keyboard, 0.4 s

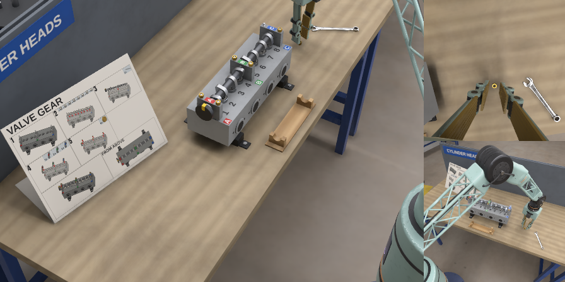R 308 1394 1768, 0 100 0, 76 0 65, 30. Camera 1438, 0 74 67, 100 0 0

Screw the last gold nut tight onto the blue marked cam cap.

> d1 f19 q1 x30
